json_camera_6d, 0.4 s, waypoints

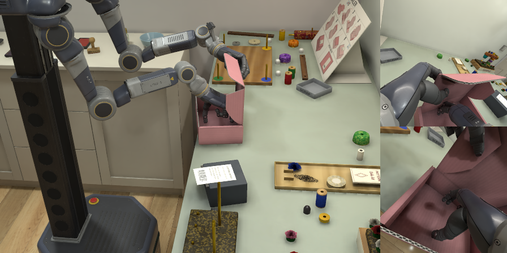R 105 -27 1814, 5 84 54, 100 -7 2, 80, tips 15 -1 124, 24 94 125, 6 94 125, -10 41 66, -22 39 59. L 167 -179 1777, 0 87 -49, -100 4 8, 4, tips 15 -38 123, 23 -58 125, 6 -57 123, -10 -43 56, -22 -42 51. Base. Camera 978, -4 -84 -54
{"right": {"position": [0.105, -0.027, 1.814], "rotation": [-0.049, -0.538, 0.841, 0.998, -0.066, 0.015], "gripper": 0.080, "thumb": [0.015, -0.001, 0.124], "index": [0.024, 0.094, 0.125], "middle": [0.006, 0.094, 0.125], "ring": [-0.010, 0.041, 0.066], "little": [-0.022, 0.039, 0.059]}, "left": {"position": [0.167, -0.179, 1.777], "rotation": [-0.089, -0.490, -0.867, -0.996, 0.043, 0.078], "gripper": 0.004, "thumb": [0.015, -0.038, 0.123], "index": [0.023, -0.058, 0.125], "middle": [0.006, -0.057, 0.123], "ring": [-0.010, -0.043, 0.056], "little": [-0.022, -0.042, 0.051]}, "base": [0.000, 0.000, 0.000]}

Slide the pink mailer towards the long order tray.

{"right": {"position": [0.159, -0.032, 1.816], "rotation": [-0.129, -0.531, 0.838, 0.990, -0.111, 0.083], "gripper": 0.080, "thumb": [0.015, -0.001, 0.124], "index": [0.023, 0.093, 0.125], "middle": [0.006, 0.093, 0.125], "ring": [-0.010, 0.041, 0.066], "little": [-0.021, 0.039, 0.059]}, "left": {"position": [0.217, -0.185, 1.785], "rotation": [-0.049, -0.492, -0.869, -0.996, 0.084, 0.008], "gripper": 0.000, "thumb": [0.015, -0.053, 0.117], "index": [0.022, -0.049, 0.121], "middle": [0.006, -0.051, 0.121], "ring": [-0.010, -0.043, 0.056], "little": [-0.022, -0.042, 0.051]}, "base": [0.000, 0.000, 0.001]}
